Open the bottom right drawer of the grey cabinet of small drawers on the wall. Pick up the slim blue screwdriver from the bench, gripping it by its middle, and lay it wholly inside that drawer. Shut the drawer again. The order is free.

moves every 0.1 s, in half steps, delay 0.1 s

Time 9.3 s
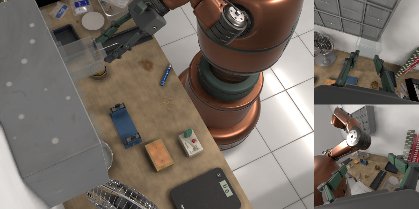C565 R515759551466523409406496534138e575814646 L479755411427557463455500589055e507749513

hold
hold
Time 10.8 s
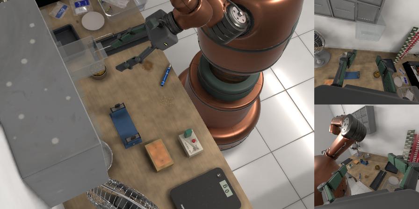C565 R515759551466523409406496534138e575814646 L488769415422560483479500598072e510733507

L529534515505552490500e546374408
L529536515506552492500e550382400
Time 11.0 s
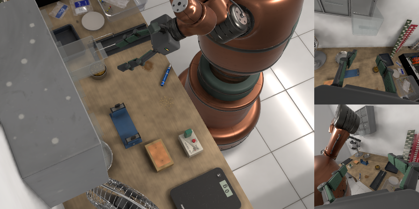C565 R515759551466523409406496534138e575815646 L491772416422563495492498600072e514722501

L529542515504552494500e536402392
L529546517505550496500
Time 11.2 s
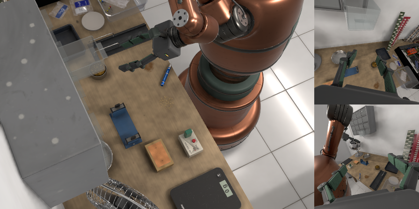C565 R515759551466523409406496534138e575815646 L493775417424565507507497600072e518712493

L527552518504550499500
L526556519504550501500
